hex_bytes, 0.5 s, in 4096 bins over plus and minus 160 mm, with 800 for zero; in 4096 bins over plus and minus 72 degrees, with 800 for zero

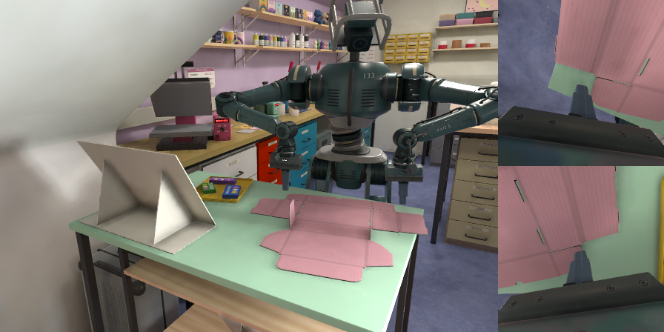R 124 435 1207, -1 100 -1, -94 -1 35, 0. L 502 450 1089, 6 100 -2, -94 6 34, 0. Base. Camera 484, -1 28 96, 100 2 0

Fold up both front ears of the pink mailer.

72889E9FB7957FD7FFFFF7E18009038167FF800FF0800800800
